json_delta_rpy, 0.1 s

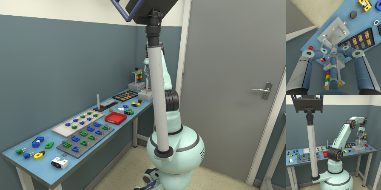R 331 -521 234, 2 0 -100, 95 31 2, 21, tips 0 -16 145, 17 10 146, -16 10 146. Base. Camera -297 813 597, 42 -83 -36, -89 -46 3

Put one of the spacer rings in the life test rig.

{"arm": {"position": {"x": -0.4, "y": -0.5, "z": -6.8}, "grip": 0.04}}
